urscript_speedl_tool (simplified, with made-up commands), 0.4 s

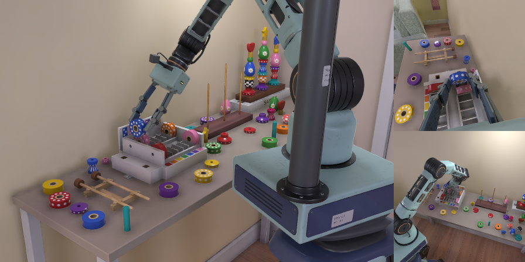R -154 454 1250, -51 77 -38, -76 -19 63, 52. Base. Camera 591, 0 36 93, 100 -1 0

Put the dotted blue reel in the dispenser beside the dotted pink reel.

speedl(in_tool([-0.018, 0.002, 0.016, 0.00, 0.00, 0.00]), a=5)
rq_move(170)
set_base([0.000, 0.000, 0.000])
